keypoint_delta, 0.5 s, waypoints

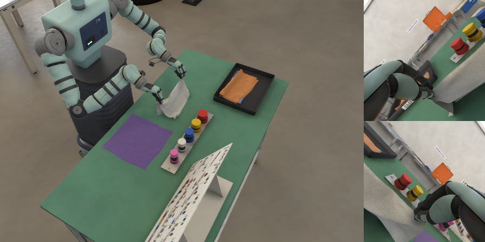R -107 1001 989, 35 92 -19, 80 -40 -44, 0, tips 12 34 105, 19 38 104, 3 42 107. L -6 1002 1172, 35 92 -19, -81 40 44, 0, tips 13 -36 105, 18 -47 106, 3 -42 105. Base. Camera 1103, 0 76 65, 100 0 0

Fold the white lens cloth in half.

R476514514491504506491505505t502513496i498495497m500494497 L476514514490503504491505504t500487495i499507497m500503498
